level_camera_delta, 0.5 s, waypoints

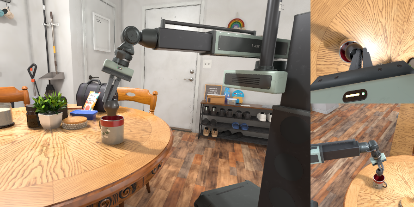R -182 124 697, -33 94 -12, -89 -35 -30, 7. Camera 300, 1 19 98, 100 -3 0

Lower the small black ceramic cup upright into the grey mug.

R499500517500502501493
